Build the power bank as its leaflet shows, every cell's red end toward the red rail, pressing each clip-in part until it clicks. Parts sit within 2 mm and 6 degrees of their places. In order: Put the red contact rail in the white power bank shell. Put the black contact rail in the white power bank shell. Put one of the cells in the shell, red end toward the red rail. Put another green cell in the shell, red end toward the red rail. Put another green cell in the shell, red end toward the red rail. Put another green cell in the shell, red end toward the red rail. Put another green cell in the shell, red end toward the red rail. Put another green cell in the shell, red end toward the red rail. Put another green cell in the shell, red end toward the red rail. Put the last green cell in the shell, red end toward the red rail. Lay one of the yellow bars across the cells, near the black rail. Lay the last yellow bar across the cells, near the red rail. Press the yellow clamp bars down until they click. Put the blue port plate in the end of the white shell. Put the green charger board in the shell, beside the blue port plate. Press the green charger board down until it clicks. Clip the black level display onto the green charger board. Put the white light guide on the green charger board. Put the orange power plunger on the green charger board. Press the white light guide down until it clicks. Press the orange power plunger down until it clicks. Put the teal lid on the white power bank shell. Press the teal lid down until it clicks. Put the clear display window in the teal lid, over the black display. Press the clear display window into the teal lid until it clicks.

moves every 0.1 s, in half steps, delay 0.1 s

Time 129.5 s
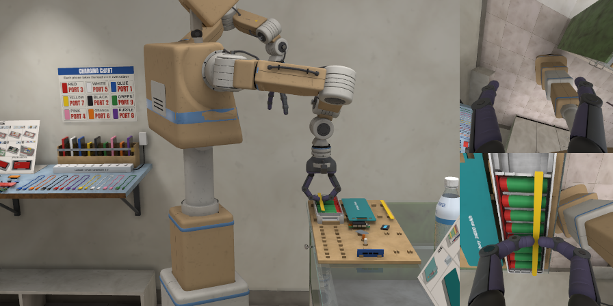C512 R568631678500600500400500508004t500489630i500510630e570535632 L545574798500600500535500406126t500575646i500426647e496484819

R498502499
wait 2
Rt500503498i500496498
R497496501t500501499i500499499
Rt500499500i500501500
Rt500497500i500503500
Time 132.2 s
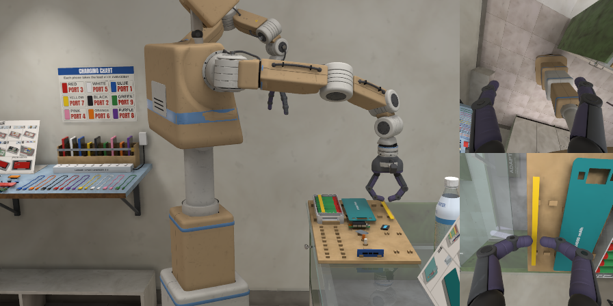C512 R617630670500600500400500508010t500486630i500513630e572535648 L545574798500600500535500406126t500575646i500426647e496484819

hold
R496510500
R497522501
R497528501
R496524500
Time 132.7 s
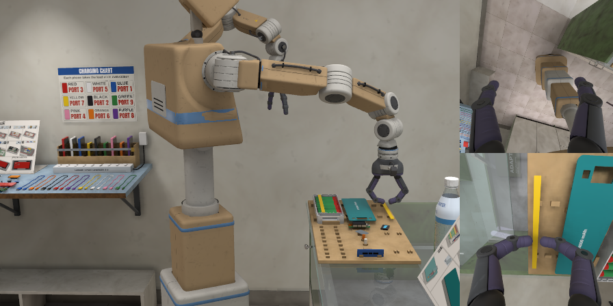C512 R617633670500600500400500508010t500486630i500513630e572537650 L545574797500600500535500406126t500575646i500426647e496484818

R494512499500500500500
hold
R494496499
hold
Rt500506499i500495500
hold
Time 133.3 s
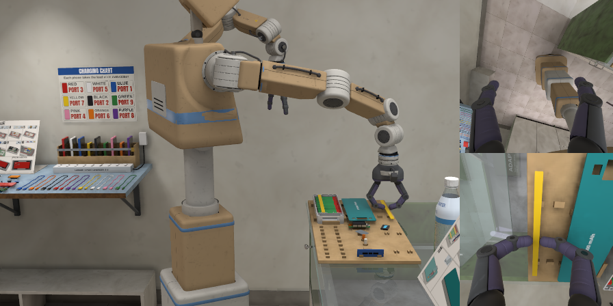C512 R618636670500600500400500508010t500486630i500513630e571540652 L545574798500600500535500406126t500575646i500426647e496484819

Rt500505500
Rt500500499i500499499
Rt500502498i500495497
Rt500503497i500493496
hold
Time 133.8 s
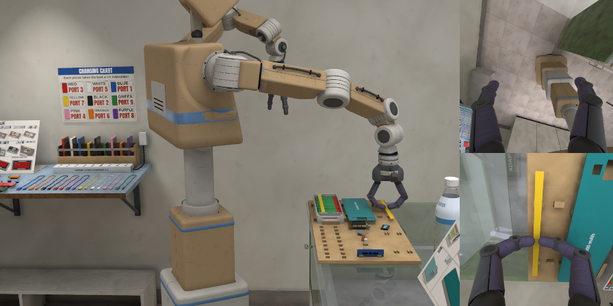C512 R618636670500600500400500508004t500489630i500510631e572540652 L545574798500600500535500406126t500575646i500426647e496484819

hold
Rt500504498
hold
hold
hold
hold
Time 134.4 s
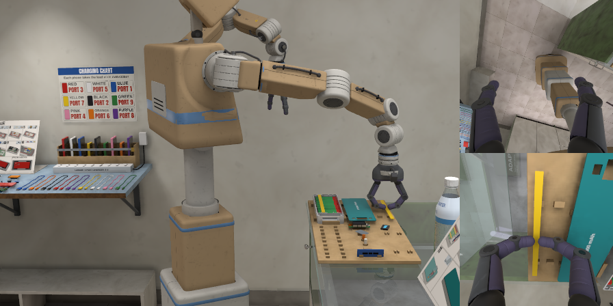C512 R618636670500600500400500508004t500489630i500510631e572540652 L545574798500600500535500406126t500575646i500426647e496484819

R494494499
hold
R494490499
R492482498
R487468500
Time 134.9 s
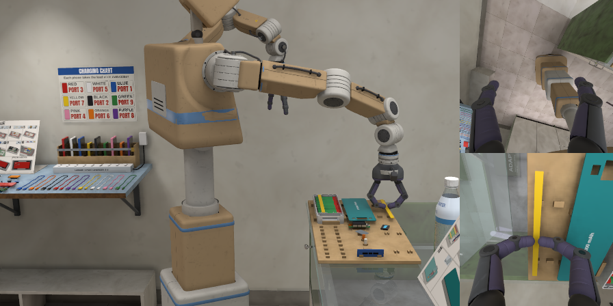C512 R618635670500600500400500508004t500489630i500510631e572539652 L545574798500600500535500406126t500575646i500426647e496484819

R478458500
R465458503
R451468505
R436480509
R423488512
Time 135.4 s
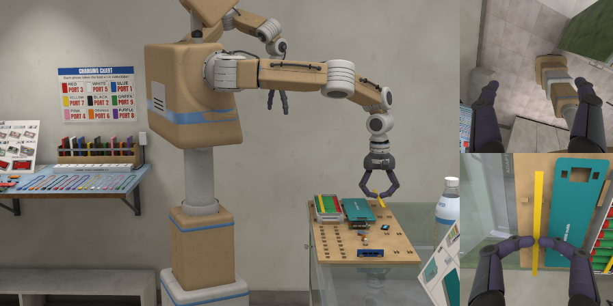C512 R610627671501600500400501508004t500489630i500510631e572532641 L545574797500600500535500406126t500575646i500426647e496484819

R408494515
R402496515e494498471
R402502515e498502486
R408508515
R425516513
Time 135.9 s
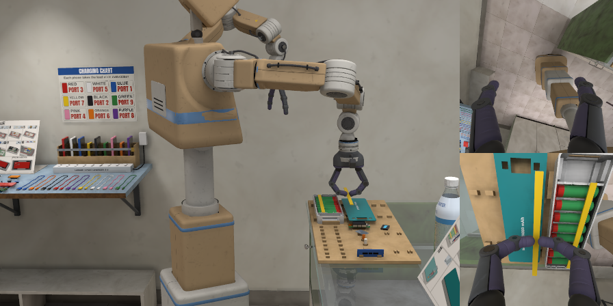C512 R587627675501600500400501508004t500489630i500510631e571531631 L545574797500600500535500406126t500575646i500426647e496484819

R445518509
R471512506
hold
R496498500
R496498498
hold
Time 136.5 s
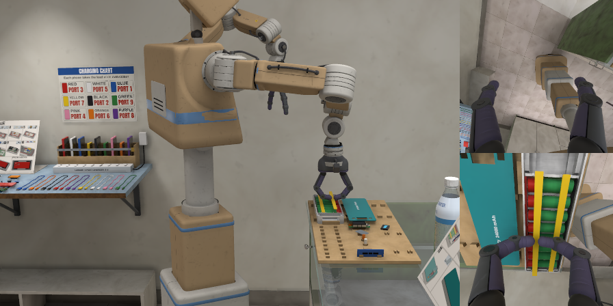C512 R577630677500600500400500508004t500489630i500510631e570534631 L545574798500600500535500406126t500575646i500426647e496484818

hold
hold
R500498500
hold
hold
hold
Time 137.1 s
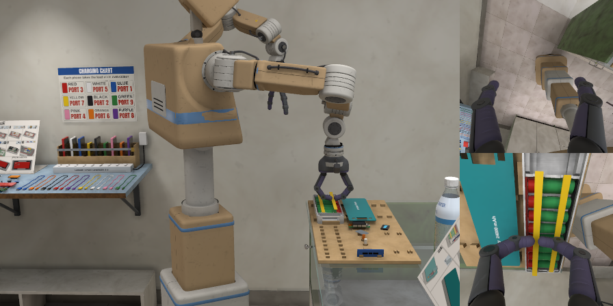C512 R578630677500600500400500508004t500489630i500510631e570534631 L545574798500600500535500406126t500575646i500426647e496484818

R496504500
R496512500
R497510501
hold
hold
hold
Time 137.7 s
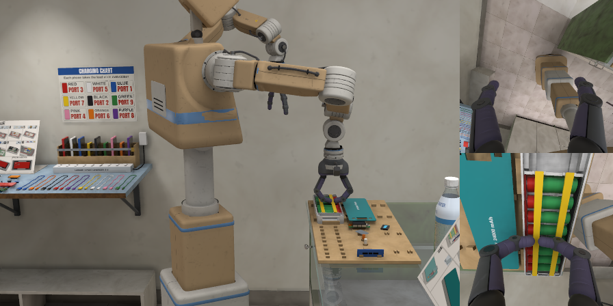C512 R577632677500600500400500508004t500489630i500510631e570536631 L545574798500600500535500406126t500575646i500426647e496484818

Rt500502499i500497499
R498494499t500501500i500499500
R498486499t500498500i500502500
R496480500t500495500i500505500
R487488500t500493500i500506500
R479498501t500495500
